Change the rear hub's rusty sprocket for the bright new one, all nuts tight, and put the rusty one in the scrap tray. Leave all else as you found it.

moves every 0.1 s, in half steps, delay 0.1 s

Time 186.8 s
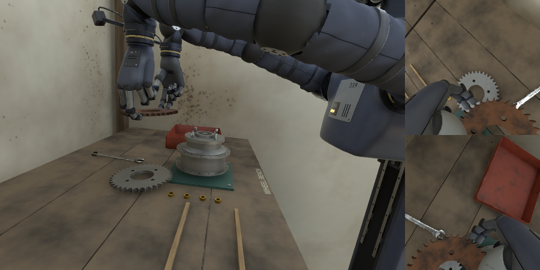C513 R469515414482579441524562575061t515509624i524585625m506585625r490540566l479539559e546465455 L462516389518579559521438576060t515491625i524415625m506416625r490460566l479461560e524476332

R503496474 B487501422
B488501425
Rm499483498 B489501430
Ri499484499 L513494521508504499500 B489501435
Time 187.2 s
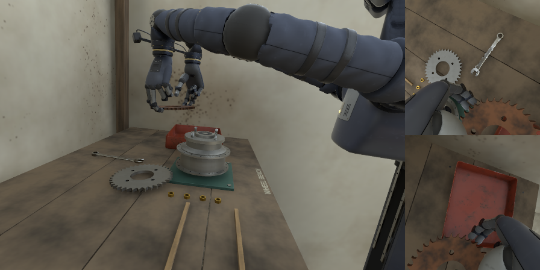C513 R484515450469579447540562568061t515509624i524585625m506585625r490540566l479539559e568464472 L471515426531579553538439569060t515491625i524415625m506416625r490460566l479461560e518476357

B490501441
R493496471 Li499517499m499515498 B492501448
B493501457
L516496518 B494500466
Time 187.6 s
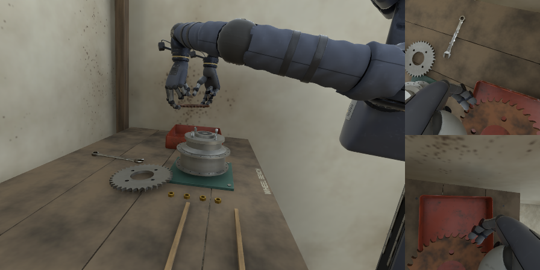C513 R499515472460579453551562560061t515509624i524585625m506585625r490540566l479539559e585465480 L483515451539579548549438562061t515491625i524415625m506415625r490460566l479461560e517476375

B496500475
L517494514 B498500485
R487498471m500482498 L517496514i499518499
hold
